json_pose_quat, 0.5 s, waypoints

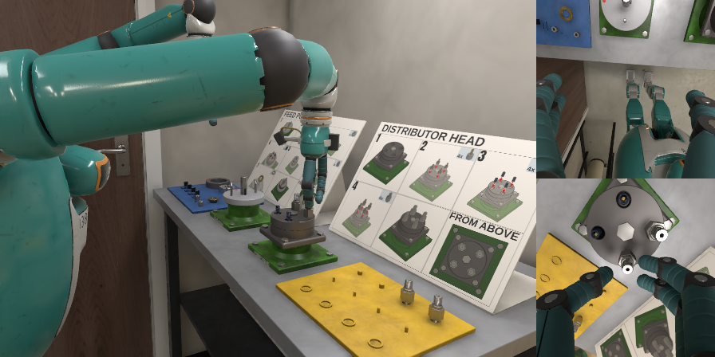R 565 -96 131, 0 2 -100, 73 69 1, 25, tips 0 -22 145, 12 21 146, -12 20 146. L 432 173 275, 0 0 -100, 0 -100 0, 126, tips 0 75 145, 12 -74 147, -12 -74 147. Base. Camera 109 -726 355, 48 85 -23, 87 -49 2
{"right": {"position": [0.565, -0.096, 0.131], "rotation": [0.003, -0.395, -0.918, -0.008], "gripper": 0.025, "thumb": [0.000, -0.022, 0.145], "index": [0.012, 0.021, 0.146], "middle": [-0.012, 0.020, 0.146]}, "left": {"position": [0.432, 0.173, 0.275], "rotation": [0.001, -1.000, -0.001, 0.000], "gripper": 0.126, "thumb": [0.000, 0.075, 0.145], "index": [0.012, -0.074, 0.147], "middle": [-0.012, -0.074, 0.147]}, "base": [0.000, 0.000, 0.000]}

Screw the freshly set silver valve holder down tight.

{"right": {"position": [0.564, -0.090, 0.115], "gripper": 0.026, "middle": [-0.012, 0.021, 0.147]}}
